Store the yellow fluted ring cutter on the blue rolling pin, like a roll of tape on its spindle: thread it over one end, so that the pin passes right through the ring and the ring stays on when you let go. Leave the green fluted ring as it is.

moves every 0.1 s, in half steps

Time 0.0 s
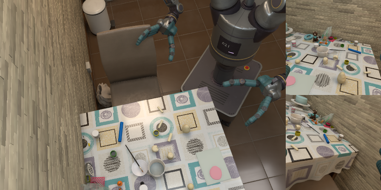C563 R494859519456508411415464539202t500381732i537616735m500616735r463616735e487759635 L603833406409507460460491591202t500620732i537383734m500383734r463383734e711720438

R501496502 L501498502
L501496502i500497499r500497499
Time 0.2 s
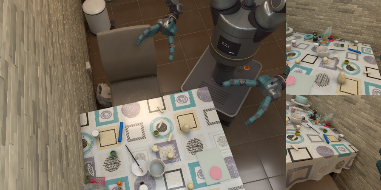C563 R494859519456508411415464539202t500381732i537616735m500616735r463616735e487759635 L603833406409507460460491591202t500620732i537383734m500383734r463383734e711720438

Li500483493r500483493
Li500472487r500472487
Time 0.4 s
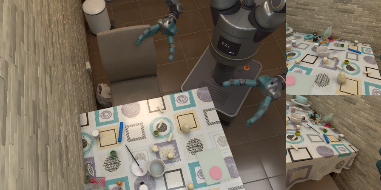C563 R494859519456508411415464539202t500381732i537616735m500616735r463616735e487758635 L603833406409507460460491591202t500620732i537373731m500383734r463373731e711720438

Li500463478r500463478
hold
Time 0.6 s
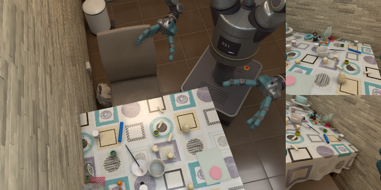C563 R494859519456508411415464539202t500381732i537616735m500616735r463616735e487758635 L603833406409507460460491591202t500620732i537350718m500383734r463350718e711720438

Li500480485r500480485
hold
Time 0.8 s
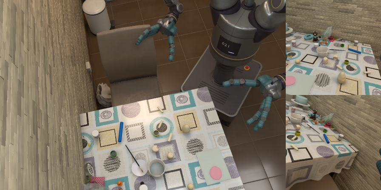C563 R494859519456508411415464539202t500381732i537616735m500616735r463616735e487758635 L603833406409507460460491591202t500620732i537338709m500383734r463338709e711720438

hold
hold
Ri500504499r500504499
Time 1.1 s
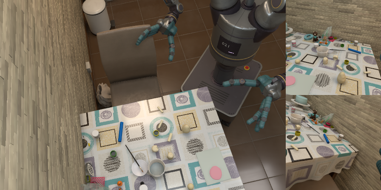C563 R494859519456508411415464539202t500381732i537616735m500616735r463616735e487758635 L603833406409507460460491591202t500619732i537336706m500383734r463336706e711720438

Ri500517493r500517493
Ri500528487r500528487
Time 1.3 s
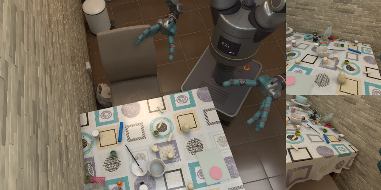C563 R494859519456508411415464539202t500381732i537622733m500616735r463622733e487758635 L603833406409507460460491591202t500619732i537336706m500383734r463336706e711720438

Ri500537478r500537478
Ri500527482r500527482
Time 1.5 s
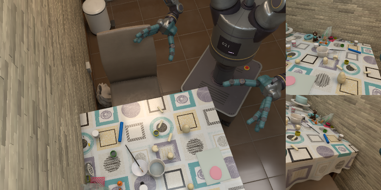C563 R494859519456508411415464539202t500381732i537644722m500616735r463644722e487758635 L603833406409507460460491591202t500619732i537336706m500383734r463336706e711720438

Ri500519485r500519485
Ri500510492r500510492
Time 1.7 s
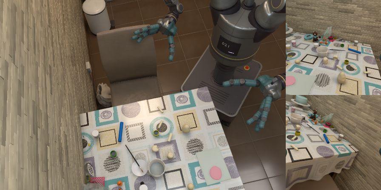C563 R494859519456508411415464539202t500381732i537659711m500616735r463659711e487758635 L603833406409507460460491591202t500619732i537336706m500383734r463336706e711720438

hold
Rt500501500 Lm500501500
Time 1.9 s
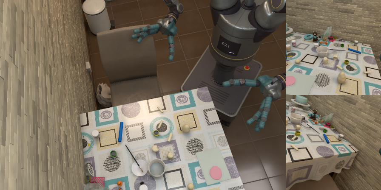C563 R494859519456508411415464539202t500380732i537664706m500616735r463664706e487758635 L603833406409507460460491591202t500619732i537336706m500383734r463336706e711720438

R493502482t500506500m500494500 L492512497503502497500t500494500m500506500
R477508454t500512500m500489500 L477534488508504493500t500488500m500512500
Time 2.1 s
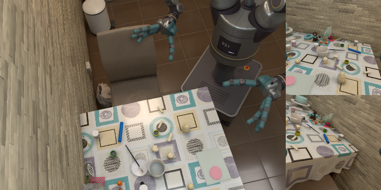C563 R494859518456508411415464539202t500382732i537665706m500615735r463665706e486759634 L603834406408508461460491591202t500618732i537336706m500385735r463336706e711720438

R460514423t500511500m500489500 L459556480512506487500t500489500m500512500
R452516407t500510499m500489499 L449568475514506483500t500491500m500511500
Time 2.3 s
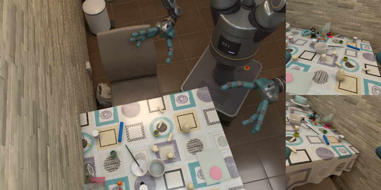C563 R490861511456507410415464539186t500391732i537664707m500606735r463664707e484761629 L599840404408512463462489592186t500609732i537336706m500395735r463336706e708722436

R449518401t500507499m500489499 L445570476516506481500t500493500m500511500
R448518402t500506500m500489500 L446570477516506479500t500494500m500511500
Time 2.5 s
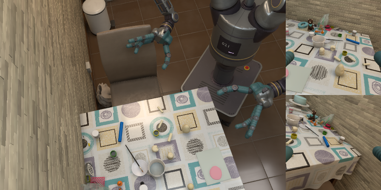C563 R484863500456507410415464538174t500396732i537664707m500599734r463664707e481764623 L593848401408519466464486592175t500605733i537336706m500401735r463336706e703724433

R448518402t500506500m500488500 L444570477516504476500t500494499m500511499
R448518402t500507500m500487500 L442566476516504473500t500493499m500511500
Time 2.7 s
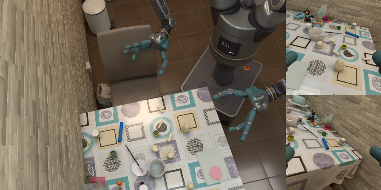C563 R479866490457507410415464538164t500399732i537664707m500592735r463664707e479767616 L587855399408527470465483592164t500601733i537336706m500408735r463336706e698726431

R448520402t500508500m500488500 L438566477516502473500t500492499m500512500
R448520402t500508500m500488500 L435562474516500473500t500491500m500513500
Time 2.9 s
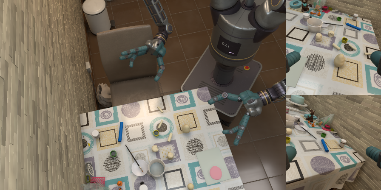C563 R473868480457506410415464538151t500404732i537664707m500583734r463664707e477769609 L580863396410536473465481592153t500597732i537336706m500415735r463336706e692726429

R448520402504502499500t500509500m500487500 L431560475515498471500t500491500m500512500
R448520402507502496500t500509500m500488500 L428556475515498469500t500491500m500512500e411492497
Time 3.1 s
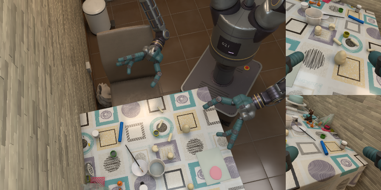C563 R468871470457507410415464538140t500408732i537664707m500576734r463664707e475772603 L573870393414544476464478591140t500592732i537336706m500424734r463336706e686727428

R448520402512504492500t500510499m500488500 L425552474514496467500t500491500m500512500e403490501
R448520402516504491500t500510499m500488500 L421548476512494468500t500490500m500512500e400494504
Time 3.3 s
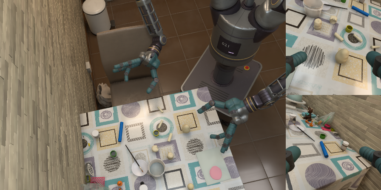C563 R462873460456510410414465538127t500413732i537664707m500569734r463664707e475773596 L565876391419554479461477589128t500587732i537336706m500431734r463336706e677727428

R449520401521504487500t500510500m500488500 L417540477510492468500t500490500m500512500e393494510
R448518402525504484500t500510500m500488500 L414534479508490467500t500489500m500512500e380494516
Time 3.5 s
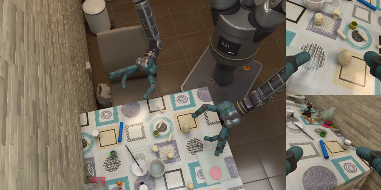C563 R457877450456516411413466537114t500419732i537664707m500561734r463664707e475772588 L557882388425563480457477587115t500581732i537336706m500438734r463336706e668728428

R449518404531504481500t500511500m500488500 L406524483507488468500t500489500m500512500e363488528
R449520407536504480500t500511500m500488494 L403518488505486469500t500490500m500512500e345488541
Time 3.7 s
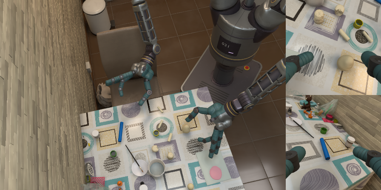C563 R451879440457526414412468535101t500425732i537664707m500554734r463664707e475767580 L548885386432571480452479585102t500575732i537336706m500445734r463336706e658727429

R454520413539506477500t500511500m500488487 L400514494501484470500t500490500m500512500e334488555
R458516420537506476500t500512500m500489481 L399508499498484473500t500488500m500512500e326490570
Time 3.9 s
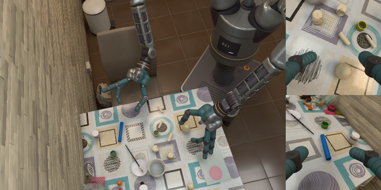C563 R446883431458539418410471532085t500431732i537664707m500545728r463664707e477761571 L538888385440577478446482582089t500569732i537336706m500452735r463336706e644727433

R467514431536506477500t500512500m500489482 L404504508498484476500t500488500m500505500e320492586
R470514444536506480500t500512500m500491489 L408500513495484478500t500488500m500505500e324496599
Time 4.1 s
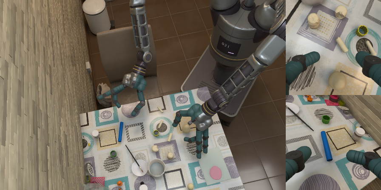C563 R442886424461551423408476531071t500438732i537664707m500537715r463664707e480755562 L528889385448582476441486580076t500562732i537336706m500458734r463336706e630726439

R478512450534506481500t500512497m500497496 L415500518493484482500t500488500m500503500
R480510459533504483500t500512490m500497499 L419500522493484485500t500488500m500503500
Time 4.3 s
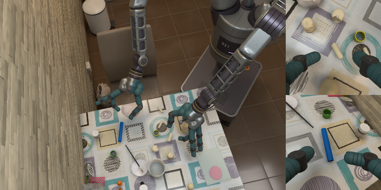C563 R439888419464561429407479529060t500445731i537664707m500533711r463664707e484750552 L519890387454585473437490577067t500556732i537336706m500460734r463336706e616726447

R483510462531504484500t500511485 L423498524491484487500t500488500
R484512469531506484500t500512480 L426496527490486488500t500499500m500501500
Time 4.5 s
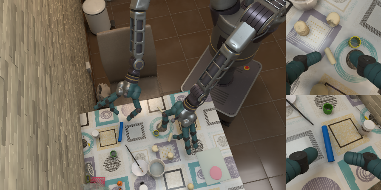C563 R437890415468569435405483528050t500454723i537664707m500532711r463664707e490746542 L512890389459586470432494573059t500549732i537336706m500461734r463336706e603727457

R488514471531506484500t500512485 L426498534489486491500t500493498i500503502m500513497r500503502
R489516475529506485500t500506497i500499501m500496498r500499501 L429500537489486491500t500497500i500501500m500501500r500501500
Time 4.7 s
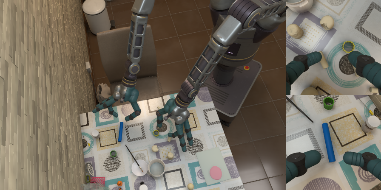C563 R436893412473577442405487527041t500462711i537664707m500532711r463664707e497744530 L504890392464587467429497570055t500547732i537337707m500464734r463337707e592729467

R492526481531506487500t500503505i500495504m500487495r500495504 L430504541489486491500t500495500i500499499m500498501r500499499
R494540487528506489500t500496502i500500499m500501500r500500499 L438512538489488494500t500496501
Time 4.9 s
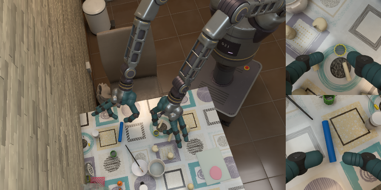C563 R434895410478584450404491527035t500464712i537663708m500527709r463663708e504745519 L497891396468587463426501567051t500544732i537337707m500465734r463337707e583733478

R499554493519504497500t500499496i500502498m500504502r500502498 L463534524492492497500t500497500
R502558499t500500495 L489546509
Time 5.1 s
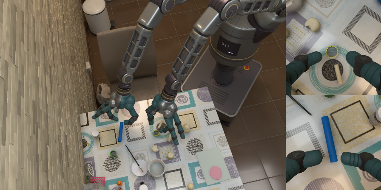C563 R434901409480588456404492528037t500463711i537663708m500529709r463663708e508750511 L491894399471587460424504564051t500542732i537335706m500463735r463335706e576738486

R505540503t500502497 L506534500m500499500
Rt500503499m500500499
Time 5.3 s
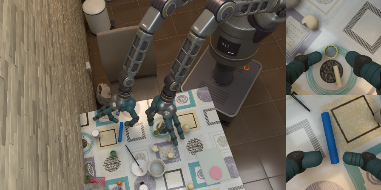C563 R434906409480588457404491528039t500464708i537665706m500531710r463665706e509754508 L492899399471587460423505564051t500542732i537336706m500462735r463336706e574742487

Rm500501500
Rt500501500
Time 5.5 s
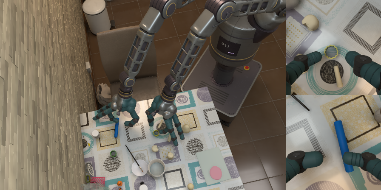C563 R434906409478588457405490528037t500465708i537665706m500531710r463665706e509753508 L492899399471586459424504564051t500542732i537335706m500462735r463335706e574742487

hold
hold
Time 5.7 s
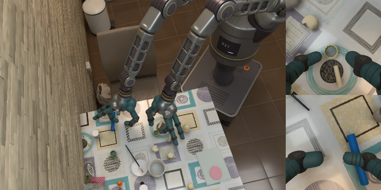C563 R434906409478588457405490528037t500466708i537665706m500531710r463665706e509754508 L492899399471586459424504564051t500542732i537335706m500462735r463335706e574742487

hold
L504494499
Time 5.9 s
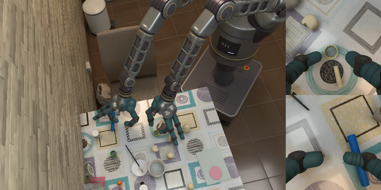C563 R434906409478588457405490528037t500466708i537665706m500531710r463665706e509754508 L492899399471586459424505564051t500542732i537335706m500462735r463335706e574742487

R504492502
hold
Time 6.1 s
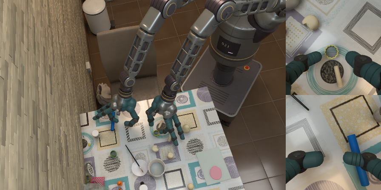C563 R434906409478588457405490528037t500466708i537665706m500531710r463665706e509753508 L492898398471586459424504564051t500542732i537335706m500462735r463335706e574742487

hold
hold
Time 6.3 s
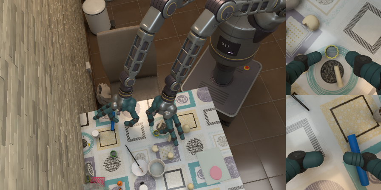C563 R434906409478588457405490528037t500466708i537665706m500531710r463665706e509753508 L492898398471586459424504564051t500542732i537335706m500462735r463335706e574742487

R486496515500492500500 L500504494
R469496532500484500500 L498514486500498500500
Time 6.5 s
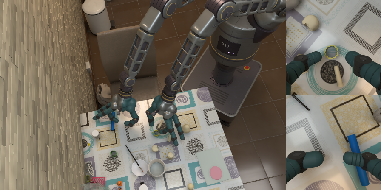C563 R434906410479588457404490527037t500466708i537665706m500531710r463665706e508754509 L492899398471586459424504564051t500542732i537335706m500462735r463335706e574742487

R451496547500476500500 L498522483
R450500549499470498500 L498524486
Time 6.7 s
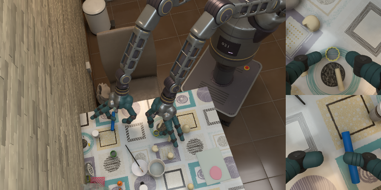C563 R429906414482588456402489519037t500466708i537665706m500532710r463665706e503755515 L491902396472587459423505564051t500542732i537335706m500462735r463335706e573746485

R449508551499470498500 L501524489
R451518550499476498500 L503528495
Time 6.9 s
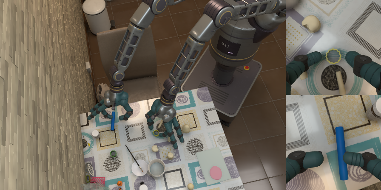C563 R424907419487588455401489508037t500466708i537665706m500532710r463665706e497759522 L491904395472587459423505564051t500542732i537335706m500462735r463335706e573748484

R466532537499486498500 L503526497
R480540523 L504520499
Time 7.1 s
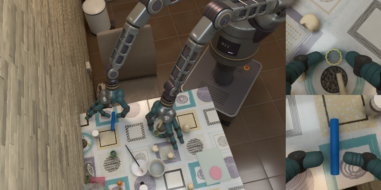C563 R420910423490588454401490502037t500466708i537665706m500532710r463665706e493765526 L491908394471587459423505564051t500542732i537335706m500462735r463335706e572751483

R497538508497500500500 L504516499
R498526504 L503512500
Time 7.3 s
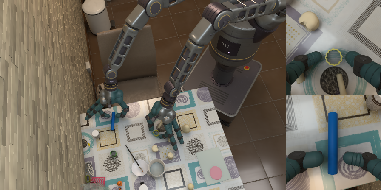C563 R419915424491588454400491501037t500466708i537665706m500532710r463665706e491770527 L491910394471587459423505564051t500541732i537335706m500462735r463335706e572752483

R503510503
hold
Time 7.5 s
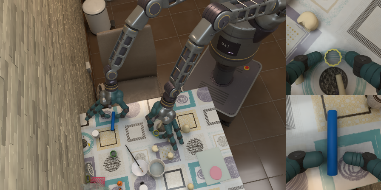C563 R419917424491588453400491501037t500466708i537665706m500532710r463665706e491771527 L491910395470586459423504564050t500540731i537335706m500462735r463335706e572753483

L504504499t500501501
R503498500
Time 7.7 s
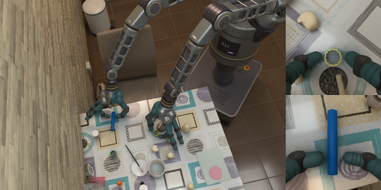C563 R419917425491588453400490502037t500466708i537665706m500532710r463665706e491771527 L491910395470586459423504564050t500540731i537335706m500462735r463335706e572753482

hold
Rt500505500m500495500 L504502499t500497501m500506500
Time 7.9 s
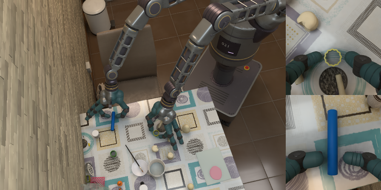C563 R419917425491588453400490502037t500466708i537665706m500532710r463665706e491771527 L491910395470586459423503564050t500540731i537335706m500462735r463335706e572753482

L504500499
R503498500m500495500 Lt500496501m500506500
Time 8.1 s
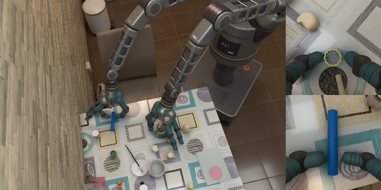C563 R419917424491588453400490502031t500469708i537665706m500528710r463665706e491771527 L491910395470586460423503564045t500539732i537335706m500466735r463335706e572752482

Rt500503500m500495500 L504500499t500495500m500506500
Rm500495500 Lt500494500m500506500
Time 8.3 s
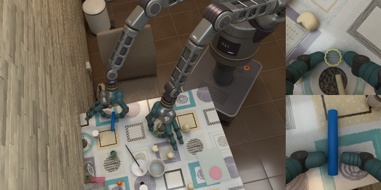C563 R419917424491588453400491502027t500470708i537665706m500526710r463665706e491771527 L491910395470586460423503564040t500537732i537335706m500469735r463335706e572752482

Rt500503500m500495500 Lt500494500m500506500
Rt500503500m500495500 Lt500494500m500506500
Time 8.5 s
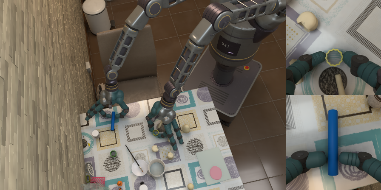C563 R419917424491588453400491502023t500472708i537665706m500523710r463665706e491771527 L491910395470586459423503564035t500535732i537335706m500472735r463335706e572752482

R503496500t500504500m500495500 Lt500497499i500501501m500504498r500501501
Rt500504500m500495500 Lt500494497i500507506m500510496r500507506
